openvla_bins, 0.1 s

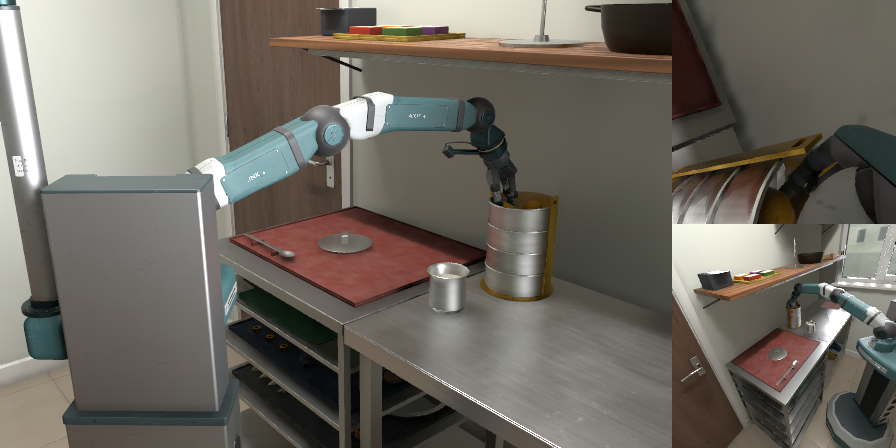R 388 -36 1493, 15 99 0, 61 -9 79, 24, tips 15 20 124, 15 73 125, 6 44 63. Base. Camera 636, -2 -95 -32

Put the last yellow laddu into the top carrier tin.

128 128 128 128 128 128 24 128 128 128 128 128 128 128 128 128 128 128 128
